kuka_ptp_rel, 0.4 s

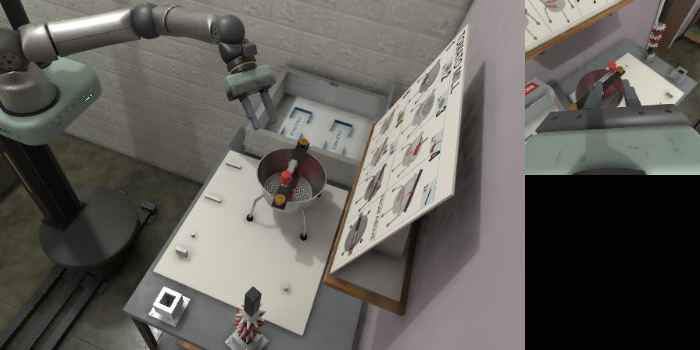R joints -52 89 -110 80 -97 -56 11, 766 37 308, 65 -50 -57, -61 -79 0, 36. Torso joints 583. Base. Camera 965 -589 918, -18 60 -78, 93 37 7

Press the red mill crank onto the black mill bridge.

END
